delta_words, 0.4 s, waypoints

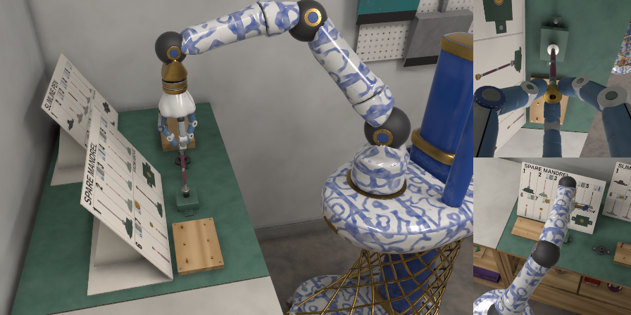R -155 594 949, -1 100 -1, 98 0 -21, 14, tips 0 -14 146, 13 7 146, -14 8 147. Camera 797, -1 56 83, 100 2 0

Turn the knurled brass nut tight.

R right 0 cw 43 tipright 1 close 14t500509495i488494494m513492492
